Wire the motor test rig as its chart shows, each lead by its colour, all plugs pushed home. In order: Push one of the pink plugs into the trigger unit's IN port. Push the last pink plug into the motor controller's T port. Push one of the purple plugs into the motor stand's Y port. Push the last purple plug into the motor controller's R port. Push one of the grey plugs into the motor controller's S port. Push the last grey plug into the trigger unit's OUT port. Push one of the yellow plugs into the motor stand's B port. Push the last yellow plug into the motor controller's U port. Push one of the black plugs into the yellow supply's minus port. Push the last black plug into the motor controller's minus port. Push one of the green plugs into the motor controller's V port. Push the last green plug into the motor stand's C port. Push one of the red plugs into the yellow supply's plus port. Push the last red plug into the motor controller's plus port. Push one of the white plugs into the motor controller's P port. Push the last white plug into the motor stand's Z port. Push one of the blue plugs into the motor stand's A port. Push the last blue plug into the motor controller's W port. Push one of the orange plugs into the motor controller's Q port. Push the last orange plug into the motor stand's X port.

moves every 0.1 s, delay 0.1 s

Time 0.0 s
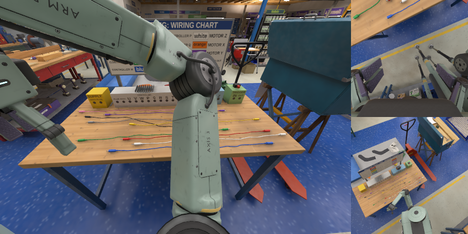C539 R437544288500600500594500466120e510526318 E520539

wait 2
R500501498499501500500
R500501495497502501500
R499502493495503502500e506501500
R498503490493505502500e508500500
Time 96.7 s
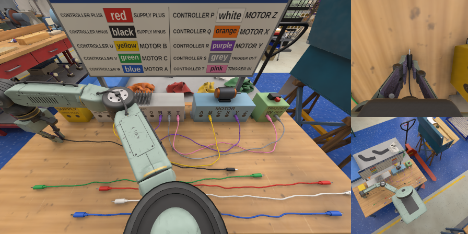C546 R362615328497600500515500599012e454564326 E500546

hold
R504490500500502500500
R507479499500505500500e507487501
R507475500500510500500e504482499
R505477501500515500500
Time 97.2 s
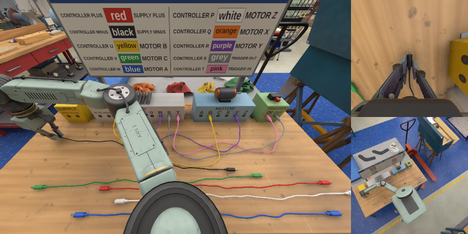C546 R364609328497600501521500598012e455561326 E500546

R502483502500517500500
R500487503500518500500
R500489503500519500500
R500489503500518500500
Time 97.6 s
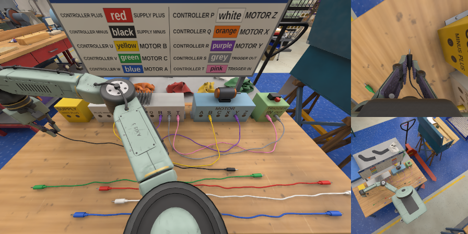C546 R365601329497600501546500589012e456556325 E500546

R499489503500518500500
R499490504500518500500
R500490504500518500500e497491496
R500490503500518500500e497491496
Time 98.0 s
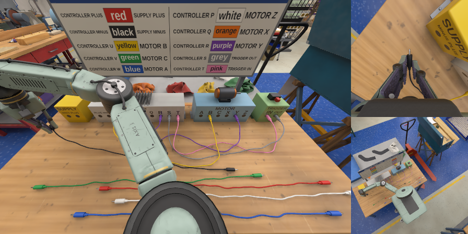C546 R365597331498600502569500573012e455554324 E500546

R499490503500519500500e496494496
R498492504500519500500e496493495
R498496506501518500500e496496496
R499500508501518500500e497500498
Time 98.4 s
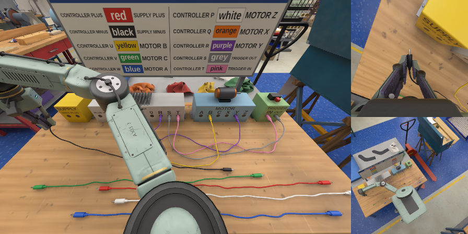C546 R365593333498600503587500550012e454551322 E500546

R499504509500518500500e497501499
R499506509500518500500
R499507508500518500500
R499508509500518500500
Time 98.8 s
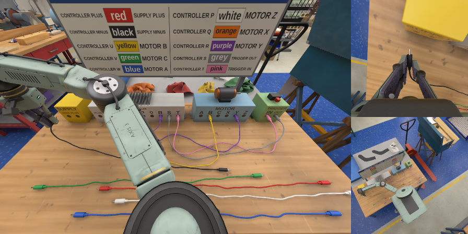C546 R364595336500600503597500524012e452551321 E500546

R500511510500516500500
R500515510500514501500
R500516508500508501500
R500516506500503500500
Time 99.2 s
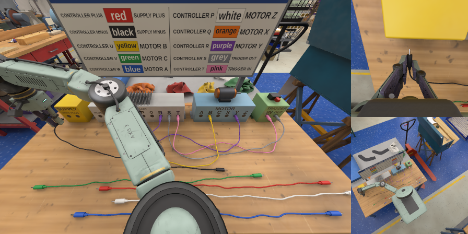C546 R364600341500600503600500501012e451554322 E500546

R500509503
hold
R500500500
hold
R499500501
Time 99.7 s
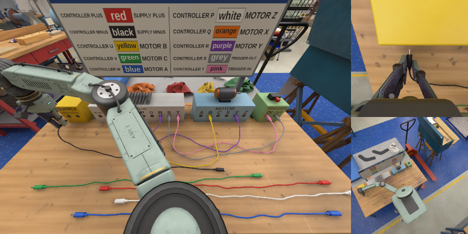C546 R364604342500600503600500500012e452556323 E500546

R499500506
R498501512e495499496
R498501512
R499500510
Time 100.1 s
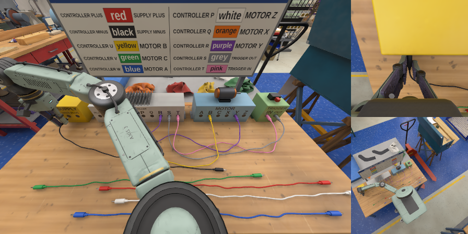C546 R363604345500600503600500500012e450556322 E500546

R500500509
R501500511
R500500513
R500500512501500500500
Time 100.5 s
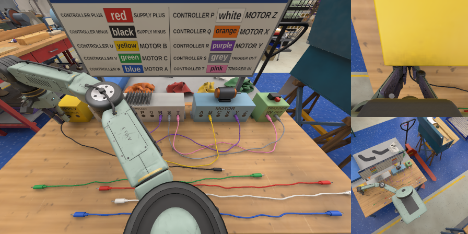C546 R363604348500600502600500500012e448557321 E500546

hold
hold
R501501503
R501501499
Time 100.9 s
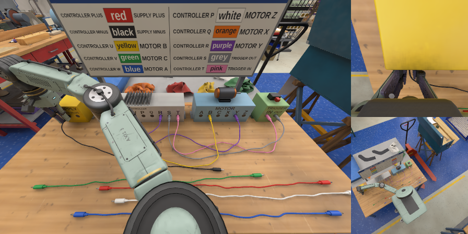C546 R363604349500600502600500501012e447557320 E500546

hold
R501500499
hold
hold
R501500499500500500516
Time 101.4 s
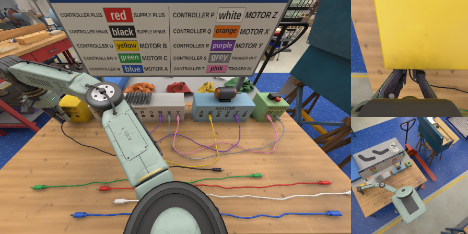C546 R363604349500600503600500501012e449557321 E500546

hold
hold
hold
hold
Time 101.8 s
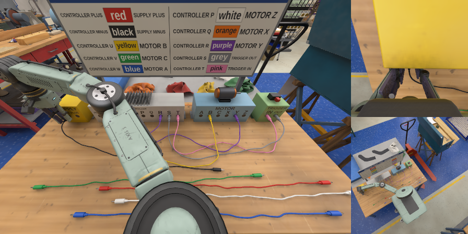C546 R364604349500600503600500501028e449557321 E500546

hold
R499494498
R499484496
R507477490500502500500
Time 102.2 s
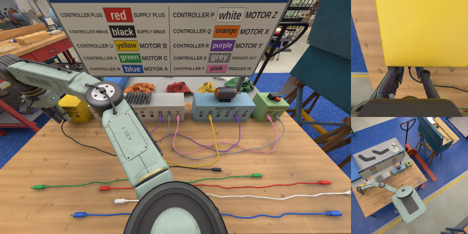C546 R363602348500600503600500501028e449556321 E500546

R519475483500506499500e523482508
R532478480500510500500e538478515
R542485480499512500500
R549492483499513500500
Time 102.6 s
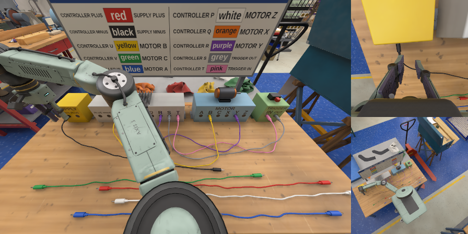C546 R373592341500600504599501490028e458549324 E500546

R552496487499513499500e553490515
R554499489499514499500e554490511
R553500491499514499500e552492507
R554500492498513499500e552494504
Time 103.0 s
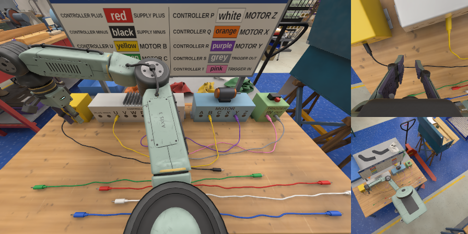C546 R396591335500600504595501470028e482544331 E500546

R554500492498513499500e552494500
R554500491499514499500e552494496
R553500491499514499500e551495493
R554500491499514500500e553497490
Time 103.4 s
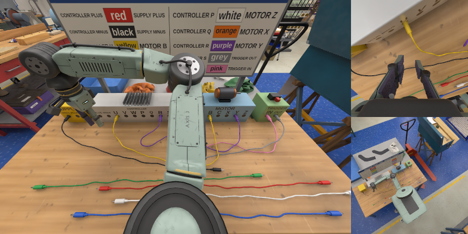C546 R420590331501600503587501451028e505541331 E500546

R553500492499513500500e551499487
R553501492499513499500e550499483
R554501492499514499500e551500479
R554500491499514499500e550502476
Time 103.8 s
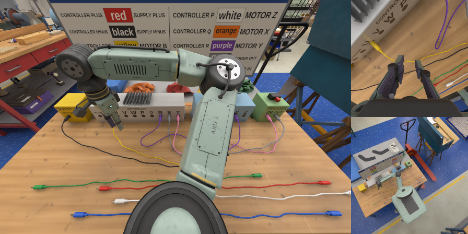C546 R443590328501600503576501435028e529540325 E500546

R555500491499514499500e550504472
R554500491499513499500e549506469
R553500492499513499500e546508466
R554500492499514500500e545511462
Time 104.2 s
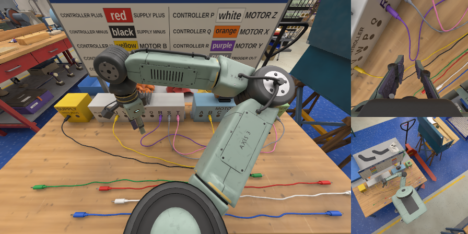C546 R466590324502600503561501421028e551542313 E500546

R553500491499513500500e543512458
R553500491499513499500e540513455
R553500492499513499500e535513452
R554500492499514499500e531502440
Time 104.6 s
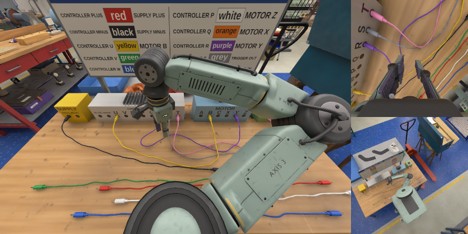C546 R490590320502600502544501410028e571548294 E500546

R555500491499514499500e527502437
R552500491500513499500e519500438
R553500492500513500500e513499436
R553500492500513500500e509505442
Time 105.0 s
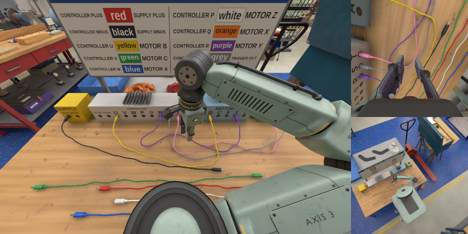C546 R513590316502600501524501403028e582550267 E500546

R553501491500513499500e502499443
R551504491499513499500e499499448
R546505492499512499500e498503459
R537506494500510499500e495497465
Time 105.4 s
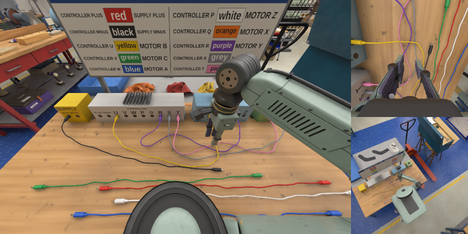C546 R536591312502600500505500400028e585551242 E500546

R526506495500507499500e493492474
R515503497500504499500e496495486
hold
hold
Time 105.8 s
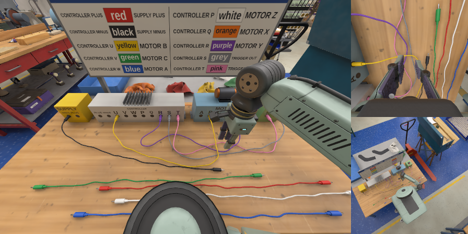C546 R546593310502600500495500400028e582549230 E500546

R500500500
R500500500
B496502500
B485508500
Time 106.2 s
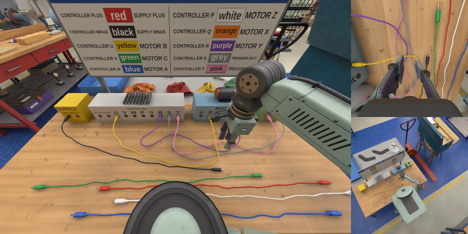C546 R546593310503600500495500400028e582549230 E500546

B471515500
B462520500
B461520501
B468516501
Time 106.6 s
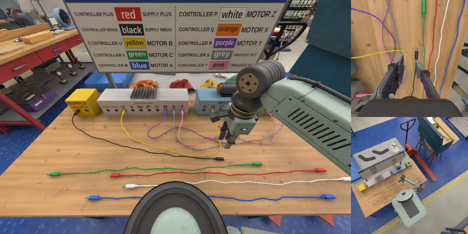C546 R546593310503600500496500400028e584549233 E500546

B483508500
hold
hold
hold
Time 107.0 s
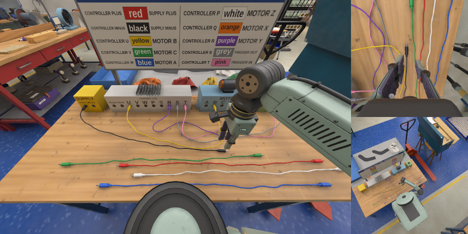C546 R546593310503600500495500400028e582549230 E500546

hold
hold
R500502500500500500497
R500510501
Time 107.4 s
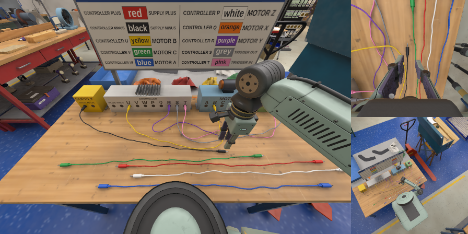C546 R546593310503600500496500400028e582549230 E500546

R501520502500501500495
R502530504
R502535504500501500500
R501531503
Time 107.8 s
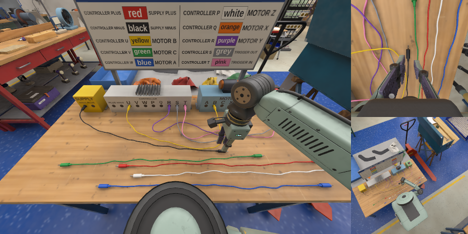C546 R547604312503600500495500400022e584553231 E500546

R500524501
R500517500e501505499
R500512500
R500506500
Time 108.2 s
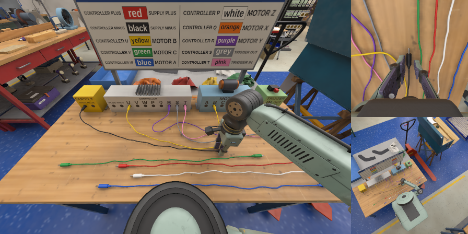C546 R547614312503600500494500400022e585558232 E500546

hold
R500503500500500500479
hold
R500502499499500499500
